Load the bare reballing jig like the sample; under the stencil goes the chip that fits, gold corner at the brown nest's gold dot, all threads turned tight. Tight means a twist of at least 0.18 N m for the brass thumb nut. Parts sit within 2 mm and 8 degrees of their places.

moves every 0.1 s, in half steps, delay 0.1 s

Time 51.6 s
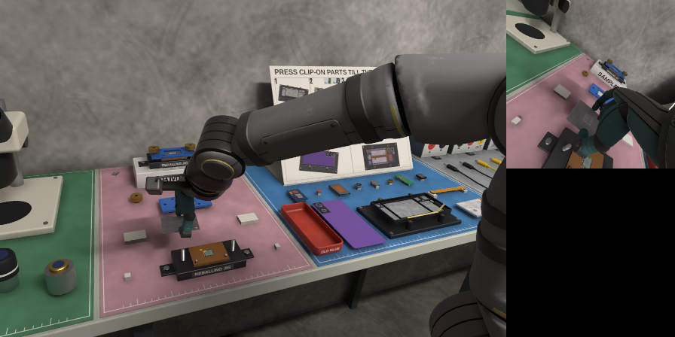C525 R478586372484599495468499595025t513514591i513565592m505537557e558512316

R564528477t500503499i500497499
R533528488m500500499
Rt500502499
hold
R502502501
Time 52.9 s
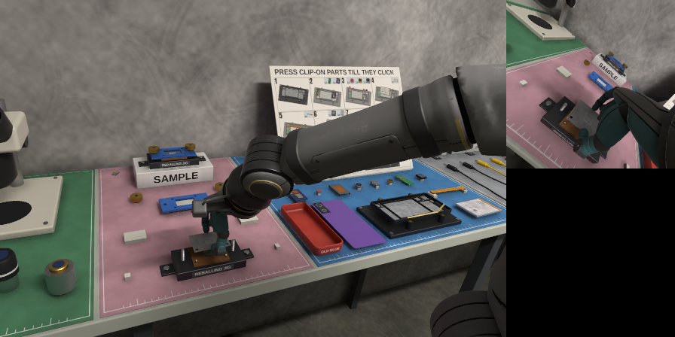C525 R488591368486599494462500593024t514514590i513565591m505537557e570512313

R500530500
R500524500
R499516502
R499510502
hold
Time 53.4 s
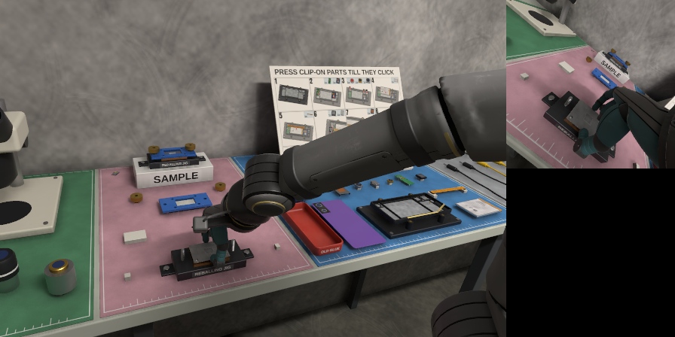C525 R488596368484599495462499592024t513514590i513565591m505537557e567512313

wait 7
Rt500501500i500499500
Rt500498501i500502501m500500502
Rt499495502i499505501m500500504
Rt499494502i499506501m500500505
Ri500504501
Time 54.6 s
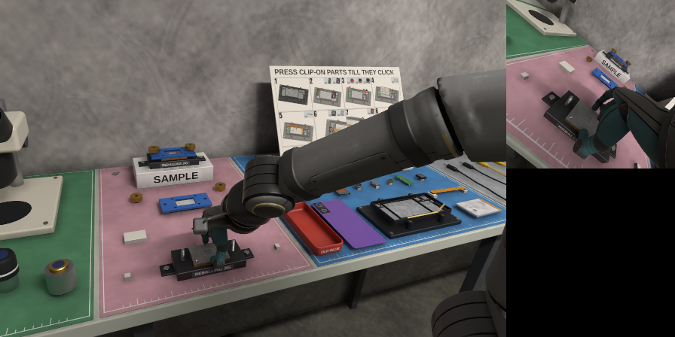C525 R488596368484599495462499593027t513512591i513567592m505537559e567512313

hold
hold
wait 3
R498470504
R494442515
R478434552502498494500
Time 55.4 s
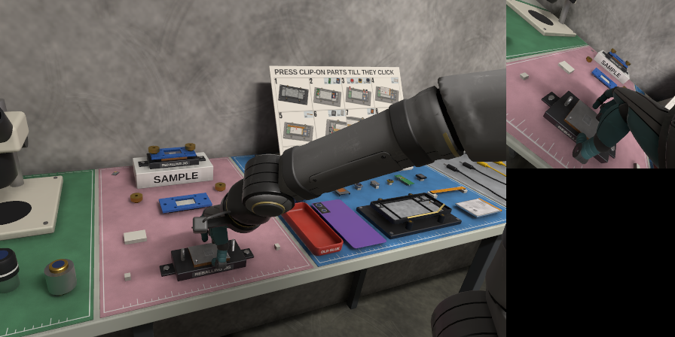C525 R488595368484599495462499593033t513508592i513571593m505537563e567512313

R461446592504498491500
R445470631504498484500
R436486653505500483500
R431494664507500483500
R432500662507498483500
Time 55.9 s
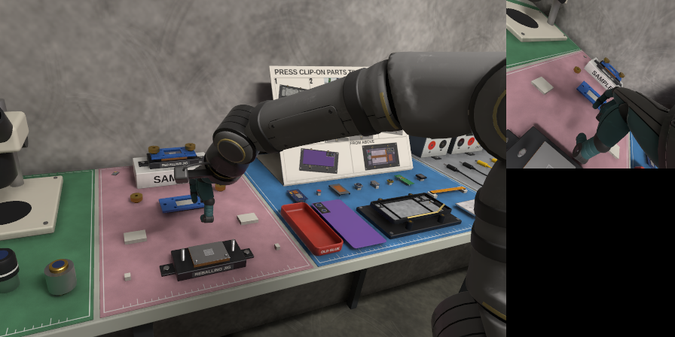C525 R480586387492600497461500592033t513508592i513571593m505537563e557513318

R441508640505498487500
R454516609504498491500
R471516568
hold
hold
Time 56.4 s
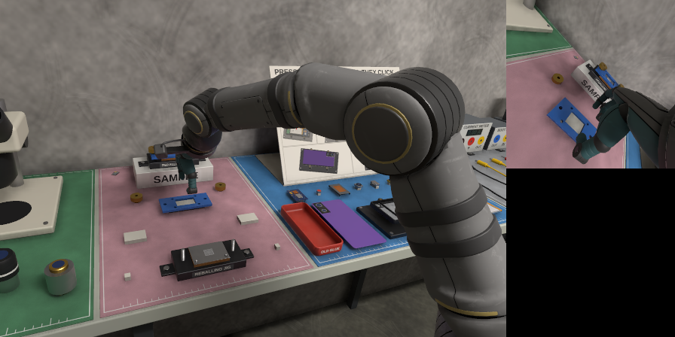C525 R471588410500600499461501592033t513508592i513571593m505537563e537523333

R500500504
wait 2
Ri500501501
Rt501497505i501505506m499500509
Rt501491510i503511511m499510528
Rt502485510i504514509m499535539
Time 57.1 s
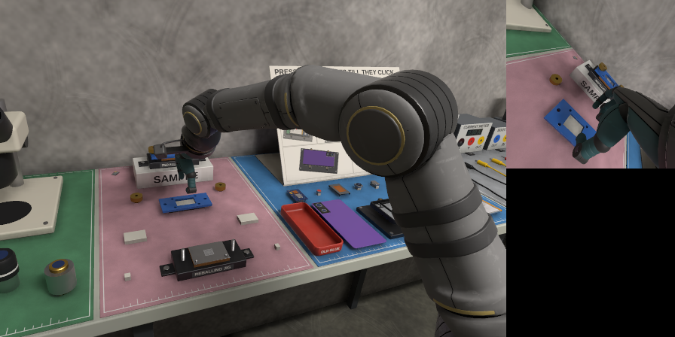C525 R471588411500600500461500592035t513507594i513573596m505536565e537523333

Rt500485506i505511504m501546532
Rt500492502i505505501m501541514
Rt499497500m501524502
Rt499499500
hold
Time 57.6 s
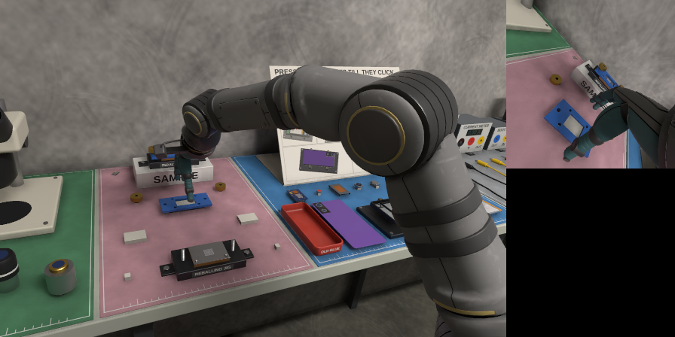C525 R471588411500600500461500592080t514491604i520589604m505586606e537523333

R500502500t500502501i500497501m500500499
R499504502t500508502i500495502m500495500
R499508502t500504501i500496501m500495500
R499510502i500499500m500499500
R502512501t500504501i500498500m500499500
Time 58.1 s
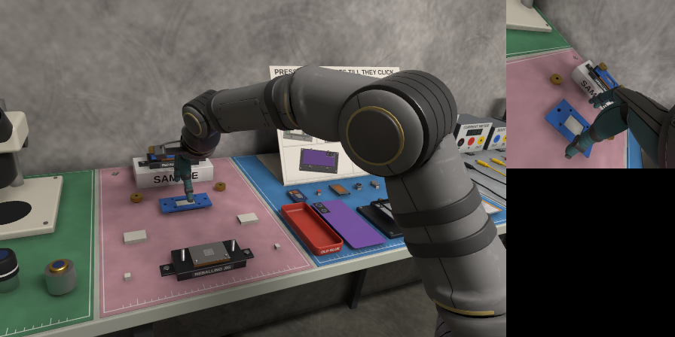C525 R470589411500600500461500592077t513495605i520583606m505585606e536523333

R502514501t500503500i500500499m500496500
R502514501i500502499
R500512500t500501499i500503498m500496500
R500512500t500502499i500498498m500495500
R500512500t500503500i500497498
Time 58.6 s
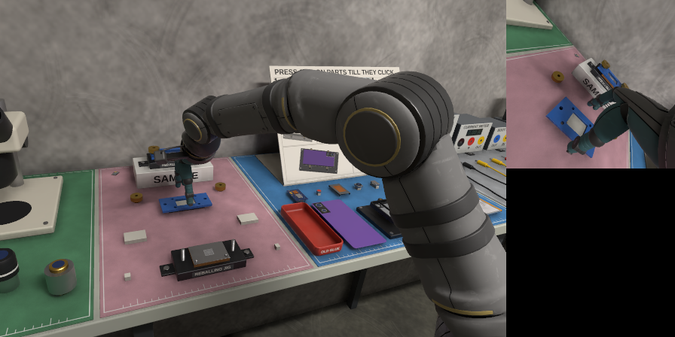C525 R471591411500600500461500592069t513498605i520579607m505581605e536524333

R502514501t499504500i500496498m500495500
R502516501t500502500i500506499m500499500
R502520501t500507500i500503500m500496499
R499522502t499500500i501500500m501500500
R499520502t500503500i500495500m500498500
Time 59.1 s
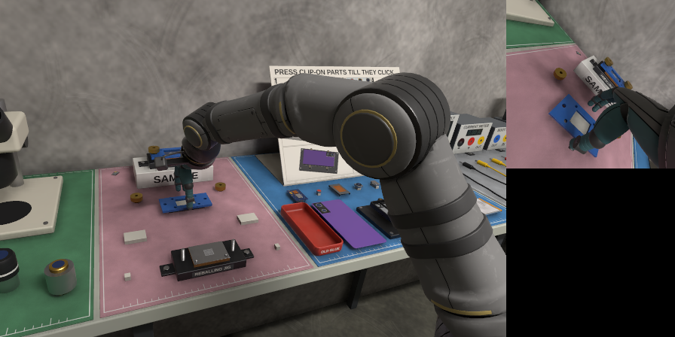C525 R471594411500600500461500592062t513503605i520580605m505576605e535524333

R499514502t500499500i500499500
R500508500m500499500
Rt500505500i500498500m500497500
Rt500500499i500498500m501500500
Rt500502500i500499500m500499500
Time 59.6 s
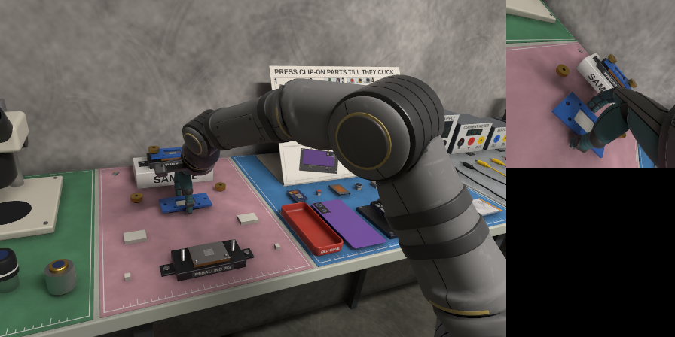C525 R471597411500600500461500592055t513506605i520576605m505573605e534525334

Rt500506500i500497500m500495500
Rt500505500i500496500
Rt500509500i500491500m500490500
Rt500498500i500489500m500500499
Rt500502500i500501500m500499500
Rt500508499i500502500m500498499
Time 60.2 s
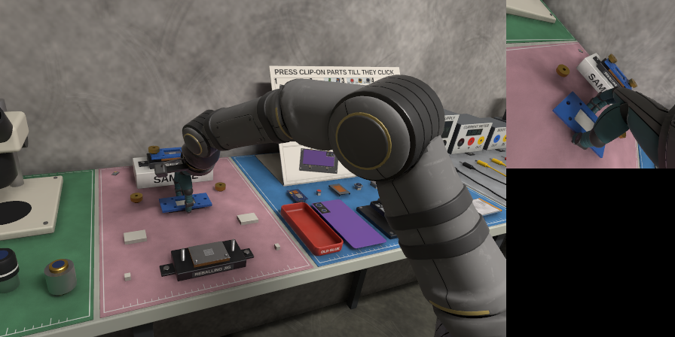C525 R471597411500600500461500592047t513509605i520568606m506569606e534525334

Rt501514499i500501500m500495500
Rt501512499i500497500m500495499
Ri500494500m500493499
Rt500510499m500492499
hold
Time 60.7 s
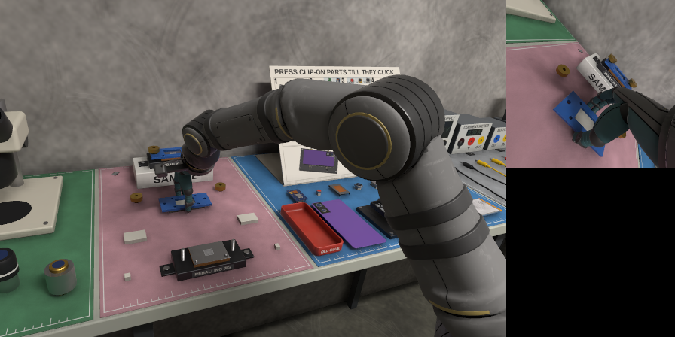C525 R471597411500600500461500592046t513512605i520570606m506570605e534525334

Rt500511499
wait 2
R502480501
R503460499
R505432487
R513418469
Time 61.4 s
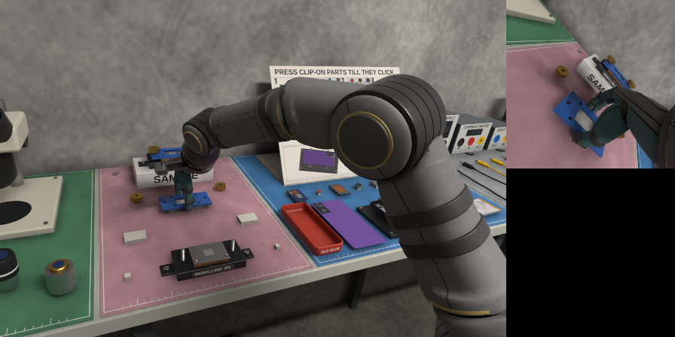C525 R471595411500600500461500592045t513511605i520569606m506569606e535524333

R530430428
R546454389
R560480358
R566494343
R567500341
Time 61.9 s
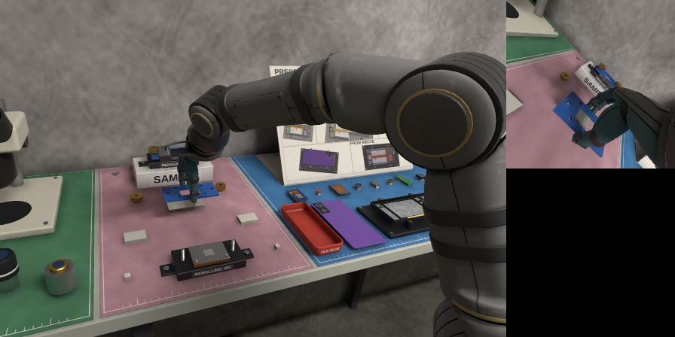C525 R476584397499600500461499592045t513511605i520569606m506569606e546516324

R564504349
R551516378
R537526416
R522526453
R509518478
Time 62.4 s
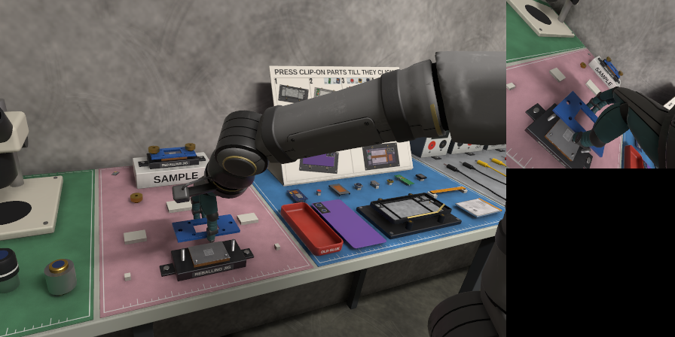C525 R487585371499600500461499592045t513511605i520569606m506569606e566512314

R503508493500500500500
hold
hold
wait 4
R499506502501502498500
R499512502
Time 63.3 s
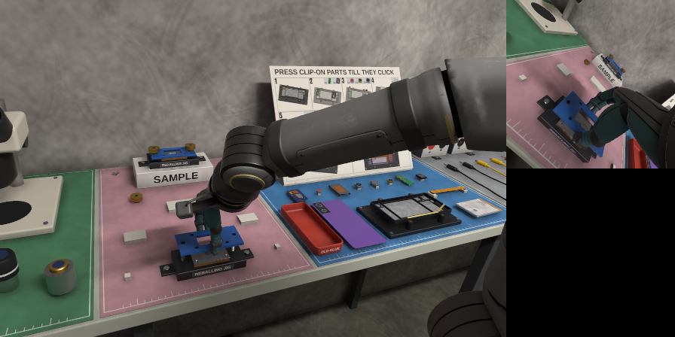C525 R488588368499600500461499592045t513511605i520569606m506569606e567512314

R499514502
R499514502501500498500
hold
hold
hold
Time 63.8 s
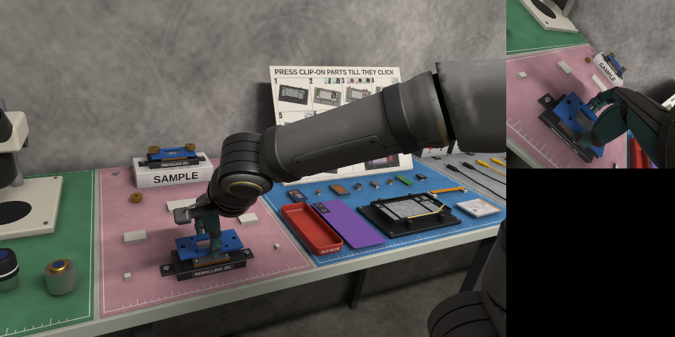C525 R488590368500600501461499592045t513511605i520569606m506569606e566512314

R500500500
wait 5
R499508502
R499516502
R499522502
R502520501
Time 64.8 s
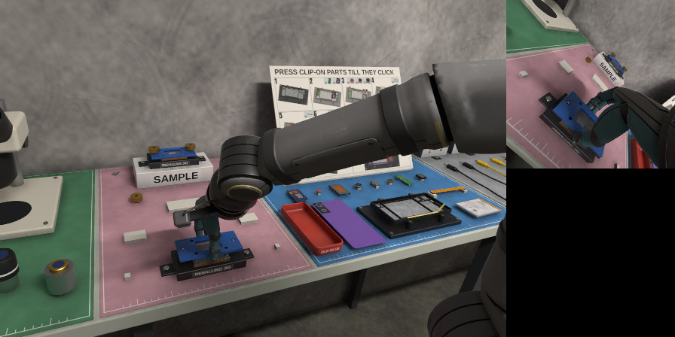C525 R488591368500600501461499592045t513511605i520569606m506569606e565512314

R502514501
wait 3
Rt501509499i499497500m500495499
Rt500503500i500499500m500498500
Rt500499500i500501500m500501500
Rt500499500i500501500m500501500
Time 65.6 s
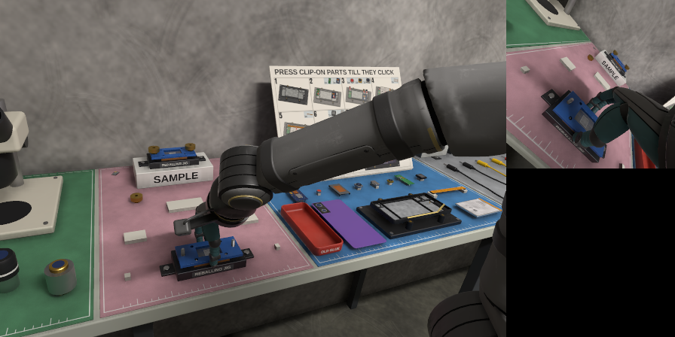C525 R488594368500600501461499592047t513510605i520570606m506570606e564512314

Rt500498500i500502500m500502500
Rt500498500i500503500m500502500
Rt500496500i500504500m500504500
Ri500502500m500503500
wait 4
R497472503
R492446510t500501500m499498500
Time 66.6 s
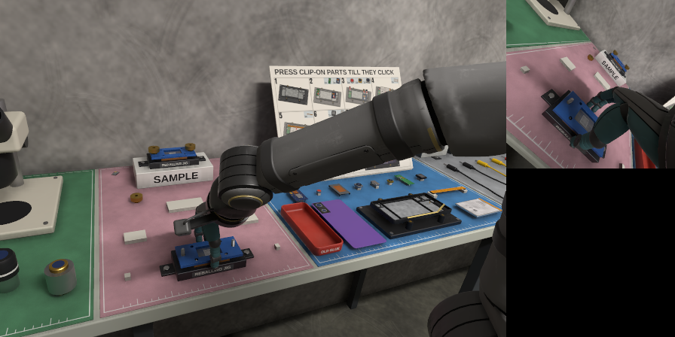C525 R488594368500600501461499592056t513505605i520574606m506574606e564512314

R466436535500490500500t500503500i500501500
R439448563500480500500t500511500i499497500m500495499
R411468593500470500500t500503500i500497500m500497500
R394484612500466500500t500502500m500497500
R386492621500464500500i500497500m500498500
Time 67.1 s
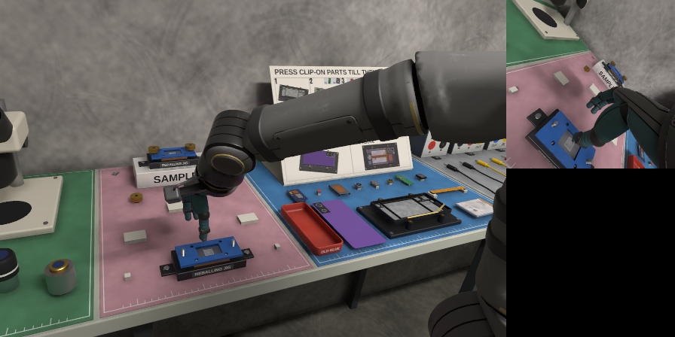C525 R481585375501600501454500589047t513512605i520572606m505570605e560512316

R382498626499462502500t500502500m500496500
R380500625499462502500i500497500m500497500
R381502623499462502500t500503500i500496500m500496500
R386504617499464502500m500498500
R398508609500466504500t500503499i500499499m500498499
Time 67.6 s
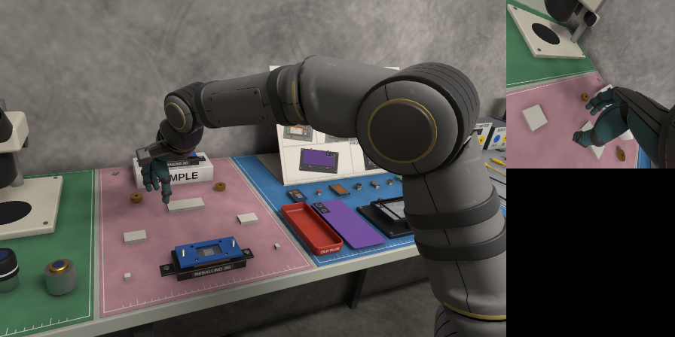C525 R459583397502600500435501576041t513513605i520568606m505566605e537522330

R424522583500474504500t500511498i500495499m500494499
R453536554t499500500i500498500m500499500
R478534527t500497500m500501500
Rt500495501m500503501
R496508505499498502500
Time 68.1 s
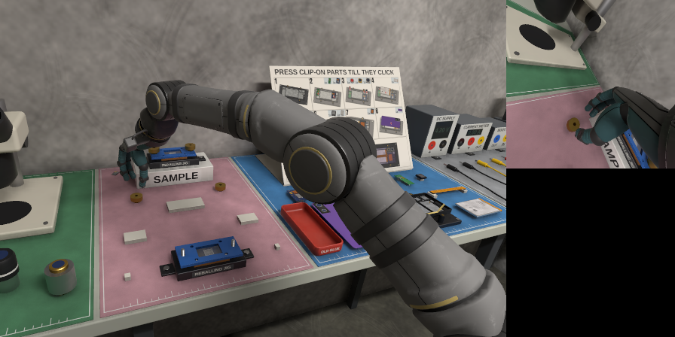C525 R445588412501600500423501564034t513517604i520564605m505563605e525540346

R499502502
hold
R502500501500500500500
hold
hold
hold
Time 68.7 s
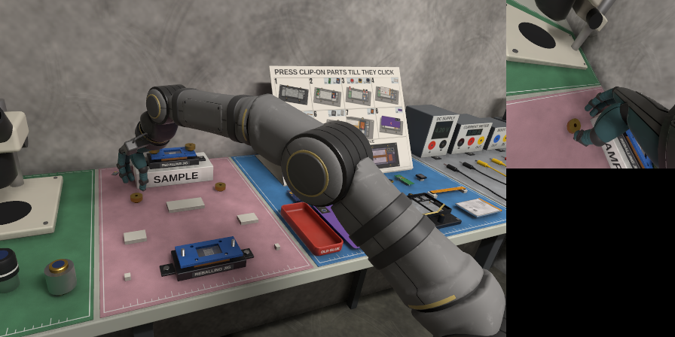C525 R444589413500600500423500564037t513514605i520564606m505564606e525541347

R500516500
R500532500
R500542500
R502542501
R502534501
R502526501
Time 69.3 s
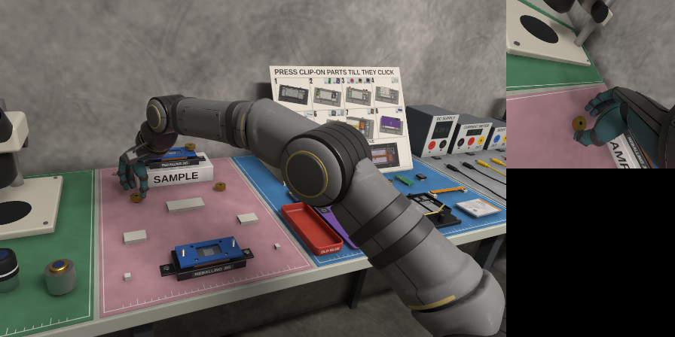C525 R444594413500600500423500564037t513514605i520564606m505564606e525542347

hold
R500508500
hold
hold
Rt500504500i500496500m500497500
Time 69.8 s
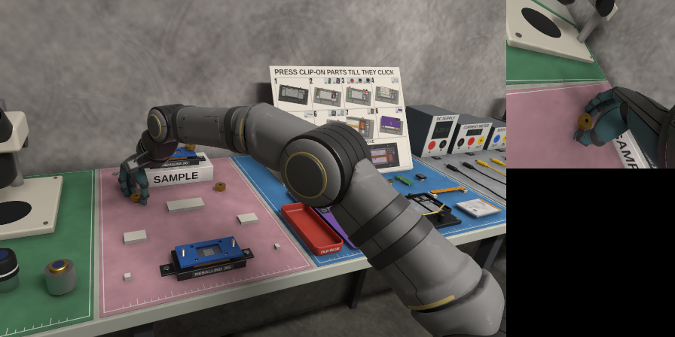C525 R444598413500600500423500564037t513514605i520564606m505564606e525542347

Rt500506500i500494500m500494500
Rt500506500i500494500
Rt500505500i500494500m500494500
Rt500505500i500494500m500494500
Rt500505500i500494500m500494500
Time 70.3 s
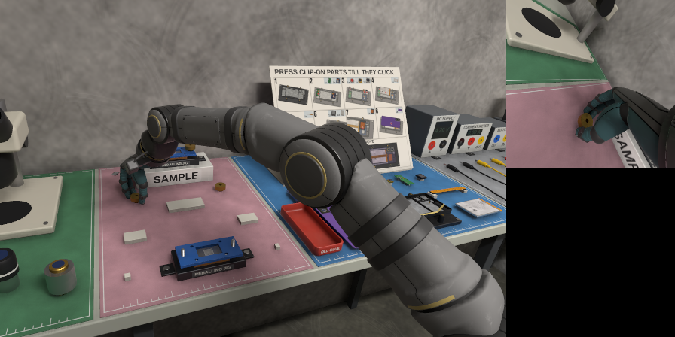C525 R444598413500600500423500564023t513521605i520556606m505557606e525542347

Rt500500499i500498500
Rt500505499i500498499m500498499
Rt501510498i499496499m500497498
Rt501513496i499495498m500496497
Rt501512497
